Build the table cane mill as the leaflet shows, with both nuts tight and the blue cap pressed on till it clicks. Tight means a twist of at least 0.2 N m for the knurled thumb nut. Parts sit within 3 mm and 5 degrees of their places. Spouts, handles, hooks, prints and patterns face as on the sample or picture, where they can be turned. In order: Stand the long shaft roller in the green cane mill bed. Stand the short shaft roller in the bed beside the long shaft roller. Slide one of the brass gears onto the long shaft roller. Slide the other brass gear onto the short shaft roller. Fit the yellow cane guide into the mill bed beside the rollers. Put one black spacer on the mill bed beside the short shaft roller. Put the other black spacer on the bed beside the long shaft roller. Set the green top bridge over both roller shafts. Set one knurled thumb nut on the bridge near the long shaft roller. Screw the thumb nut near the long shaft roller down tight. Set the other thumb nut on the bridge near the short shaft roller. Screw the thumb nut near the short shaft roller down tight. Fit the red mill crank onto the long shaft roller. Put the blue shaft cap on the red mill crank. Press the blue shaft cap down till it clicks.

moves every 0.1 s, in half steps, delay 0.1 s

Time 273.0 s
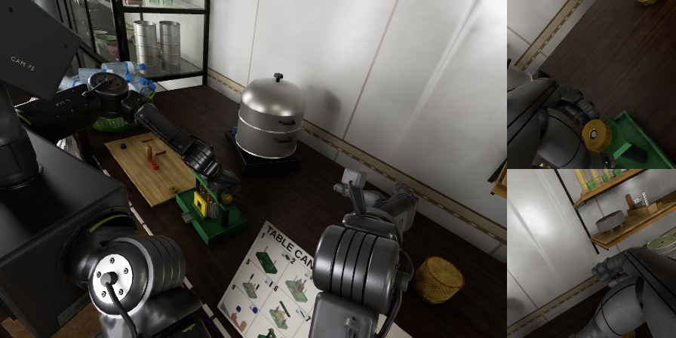C536 R557564333498533594599490505081t513490603i518589604m503590605r489590602l476588586e520613246 L500649407500600500416500446041t512487605i520434606m505434605r492466554l482466548e413582423

L504500504t500505500i500495500m500495500r500500502
L504498506t500502500i500498500m500498500
L506498506t500507500i500493500m500494500r500500501
L506498504t501502500i500498500m500498500l501501501
L506498504t501507500i500493500m500493500
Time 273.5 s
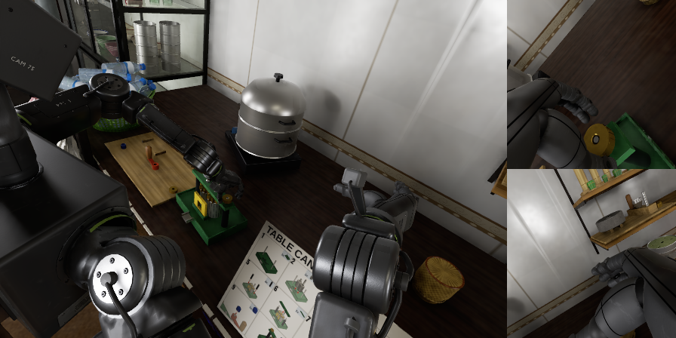C536 R557564333498533594599490505081t513490603i518589604m503590605r489590602l476588586e520613246 L502649408500600500416500446052t512493605i520428606m505429606r492466555l481466549e414582423

L504498504t500503500i500497500m500497500
L504500506t500508500i500492500m500492500
L505500508
L504498526
L505498544
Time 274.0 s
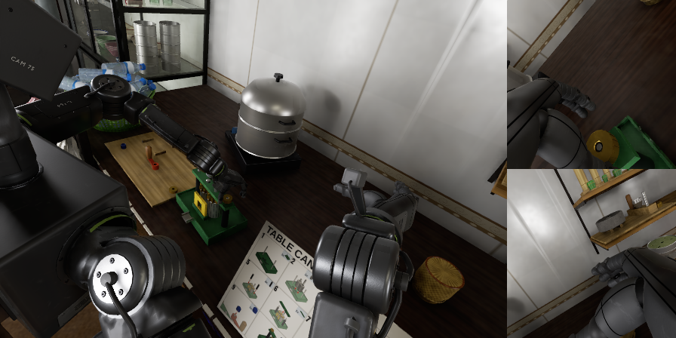C536 R557564333498533594599490505081t513490603i518589604m503590605r489590602l476588586e520613246 L504649410500600500416500446070t513502605i520419606m505420606r492466556l482467550e415583423

L517498547
L532498538t500499500
L547498515
L550498491t502497500
L536498464t503497501e541498477
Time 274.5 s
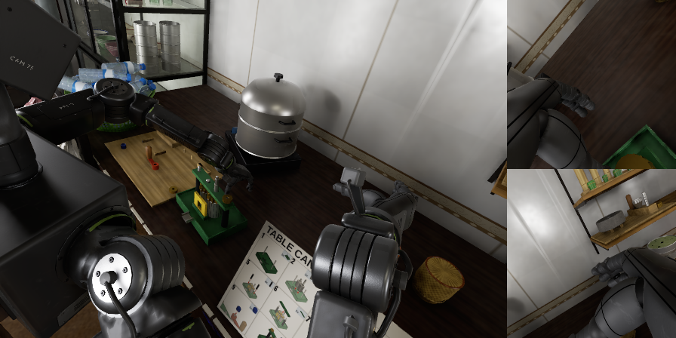C536 R557564333498533594599490505081t513490603i518589604m503590605r489590602l476588586e520613246 L510649417500600500416500446071t509503604i520419606m505419606r492466556l482467550e417584421

L515498447t505498501
L487498447t506501500
L463498458t504504499
L449498483t502506499
L446500509t500506499
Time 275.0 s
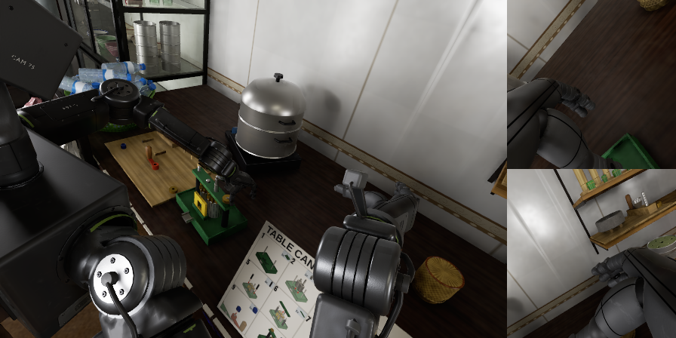C536 R557564332498533594599490505081t513490603i518589604m503590605r489590602l476588586e520613246 L509649408500600500416500446068t516500605i520419606m505419606r492466556l482467550e420583420

L460500535t498504500
L479500547500500500500
L507498548t496500500
L531498538t496496500e519504491
L547498513t498496500e541502479
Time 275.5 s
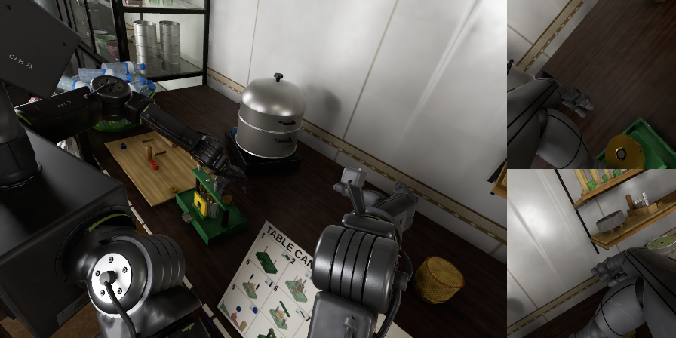C536 R557564333498533594599490505081t513490603i518589604m503590605r489590602l476588586e520612246 L506649417500600500416500446075t511506604i520419606m505419606r492466556l482467550e415584422

L549498489t500495501
L536498464t503496501
L515498449
L487498447t507501501
L463498458t506504500
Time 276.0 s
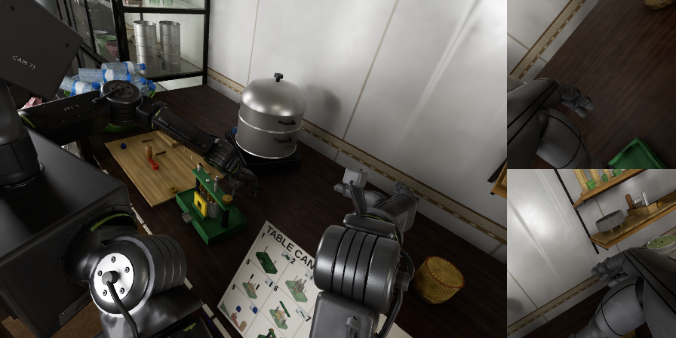C536 R557564333498533594599490505081t513490603i518589604m503590605r489590602l476588586e520613246 L514649412500600500416500446065t511496605i520419606m505419606r492466556l482467550e422584419

L447498481t503507499
L446500507t500506499e461492521
L460500535t498505499e463492518
L481500547t497503499e475496512
L509498548t497501500e500500500
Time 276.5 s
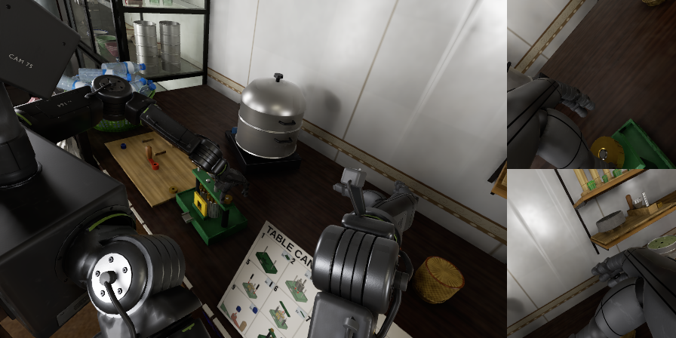C536 R557564333498533594599490505081t513490603i518589604m503590605r489590602l476588586e520612246 L504649413501600500416501446074t516506604i520419606m505419606r492466556l482467550e415583423

L531498538t497498500
L547496515t498496501
L547498489t500494501
L536498464t502495501
L515498447t505497501
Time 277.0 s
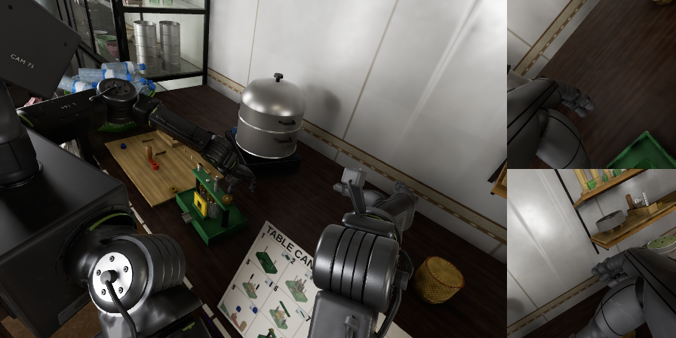C536 R557564333498533594599490505081t513490603i518589604m503590605r489590602l476588586e520613246 L513649416500600500416500446068t507500604i520419606m505419606r492466556l482467550e421584419

L486500443t507500501
L467500450t506504500e492492505
L466498468t504507499e486488507
L479498485t501506499
Lt499502500
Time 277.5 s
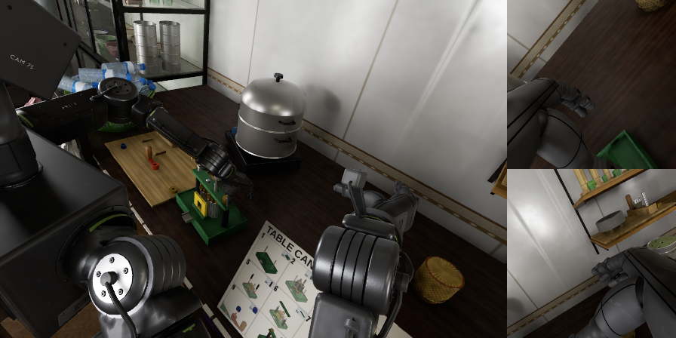C536 R557564333498533594599490505081t513490603i518589604m503590605r489590602l476588586e520613246 L509649407501600500416501446070t515502605i520419606m505419606r492466556l482467550e420583420

Lt498501500
Lt498500500
L494498500
L479498511
L463498524
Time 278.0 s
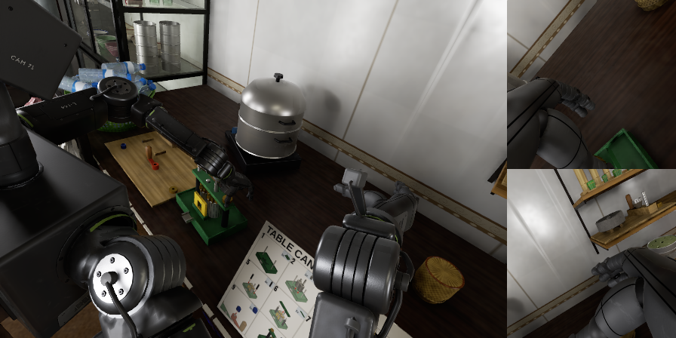C536 R557564333498533594599490505081t513490603i518589604m503590605r489590602l476588586e520613246 L509649407500600500416500446071t513502605i520419606m505419606r492466556l482467550e420583420

L465498540
L481500549
L509500550t498498500
L531500538
L547498513t499496501e541502479
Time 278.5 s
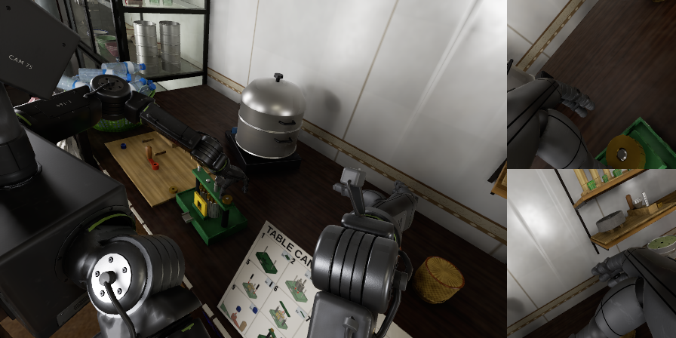C536 R557564333498533594599490505081t513490603i518589604m503590605r489590602l476588586e520613246 L506649417500600500416500446073t511505604i520419606m505419606r492466556l482467550e416584422

L547498489t501495501
L536498464t503496501
L515498449t505498501
L487498447t506501500
L463498458t505504500
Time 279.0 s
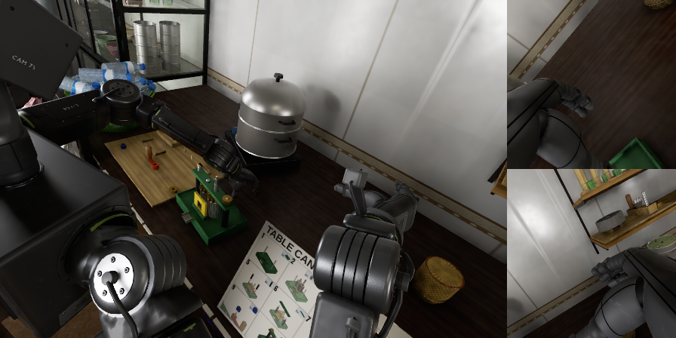C536 R557564333498533594599490505081t513490603i518589604m503590605r489590602l476588586e520613246 L513649411500600500416500446064t513495605i520419606m505419606r492466556l482467550e422583419

L449498483t503506499
L446498509t499506499
L460498535t498504499e463492518
L481500549t496503500e475494512
L509500548t497501500e500500500
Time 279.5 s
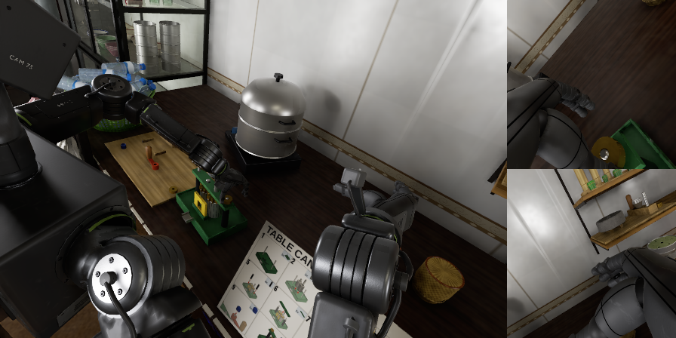C536 R557564333498533594599490505081t513490603i518589604m503590605r489590602l476588586e520612246 L504649413500600500416501446074t515506604i520419606m505419606r492466556l482467550e415582422

L531498538t497498500e519506491
L547498515t498497500e543506479
L552498495t500495501e546508475
L539498487t502495501
L519498489t504497501
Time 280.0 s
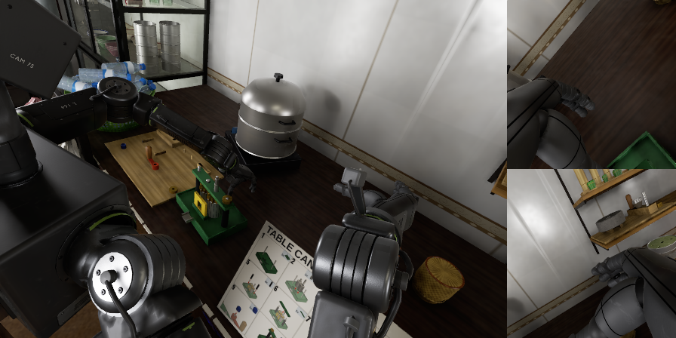C536 R557564333498533594599490505081t513490603i518589604m503590605r489590602l476588586e520613246 L513649417500600500416500446070t509502604i520419606m505419606r492466556l482467550e422583419

Lt504499501
Lt502500500
Lt501501500
hold
Lt500501500
L497498486
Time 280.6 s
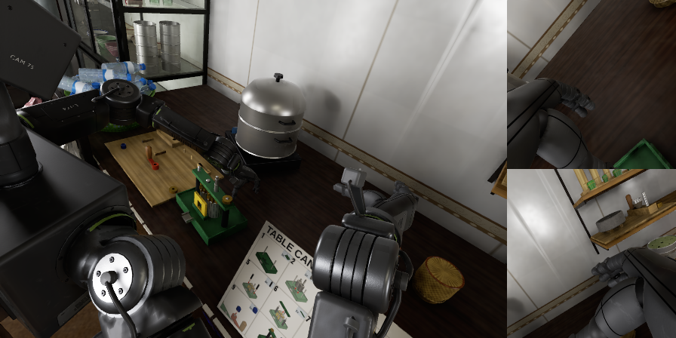C536 R557564333498533594599490505081t513490603i518589604m503590605r489590602l476588586e520613246 L514649416500600500416500446070t513502605i520419606m505419606r492466556l482467550e422584418

L494498466
L485498455
L469498454
L454500471t500505499
L446498495t498506499
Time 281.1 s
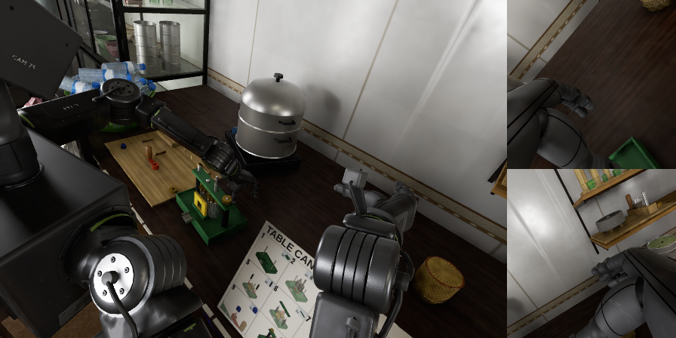C536 R557564333498533594599490505081t513490603i518589604m503590605r489590602l476588586e520613246 L512649410500600500416500446066t514498605i520419606m505419606r492466556l482467550e422583419

L453498521t497506499e465492518
L469498542t496504499e473494514
L495500548t496501499e490498505
L519500545
L538498526t499498500
